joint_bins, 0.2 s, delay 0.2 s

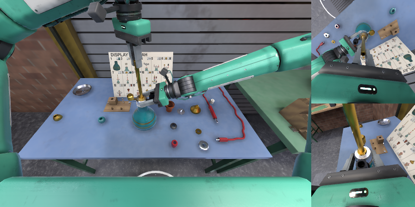R joints 117 30 -128 121 -125 -8 42, 479 59 186, 5 90 -42, 100 -6 0, 53. L joints 115 27 -80 102 -63 104 -143, 480 66 368, 0 -1 -100, 68 73 -1, 15. Torso joints 474. Base. Head 0 48. Camera 133 -1 543, 67 0 -75, 0 -100 0

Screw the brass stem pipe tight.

128 128 128 128 128 128 128 101 128 128 129 129 128 128 126 0 128 128 128 128 128 128
